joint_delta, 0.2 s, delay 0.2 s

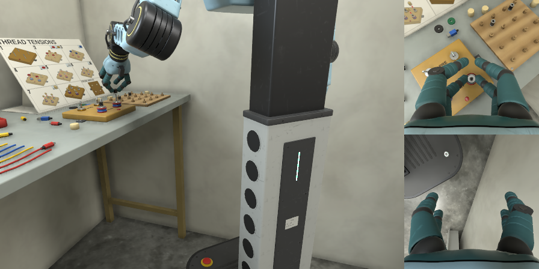R joints -12 6 -15 27 -48 -2 89, 134 -260 528, 22 -1 -98, 88 -42 20, 112, tips 19 -66 131, 19 66 131, -19 66 131, -19 -66 131. L joints -38 20 18 131 19 -57 101, 378 371 939, 64 10 -76, 16 -99 0, 9, tips 19 13 131, 19 -13 131, -19 -13 131, -19 13 131. Torso joints 829. Base. Camera -653 503 1076, 86 -40 -31, -42 -91 -1

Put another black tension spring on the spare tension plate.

R500500501500500500500500t500500500i500500500m500500500r500500500 L501499498494499506498501t500500500i500500500m500506498r500494498 B500500500
